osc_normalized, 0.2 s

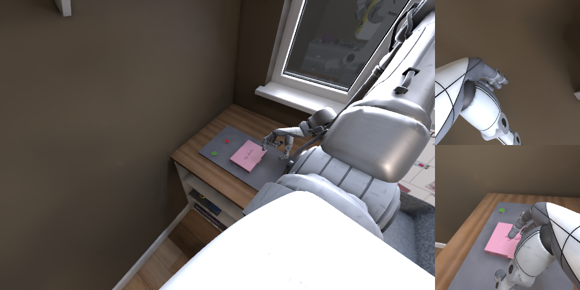R 252 -519 920, -6 60 -80, 99 10 0, 39, tips 13 12 128, 16 88 129, 7 47 80, -11 44 71. L 451 425 1299, 89 -39 -23, -35 -92 18, 104, tips 9 10 133, 25 -112 135, 6 -113 135, -11 -113 131. Base. Head -44 48. Camera 108 -55 1452, 48 -46 -75, -69 -72 0

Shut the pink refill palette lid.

[-0.088, 0.182, 0.150, 0.094, 0.009, 0.006, 0.26, -0.001, 0.009, -0.001, 0.000, 0.000, 0.000, 0.000, 0.000, 0.000, 0.000, 0.000, 0.000, 0.000, 0.000, 0.000, 0.000, 0.000, 0.000, -1.00, 0.000, 0.000, 0.000, 0.000, 0.000, 0.000, 0.000, 0.000, 0.000, 0.000, 0.000, 0.000, 0.000, 0.000, 0.000, 0.000, 0.000]
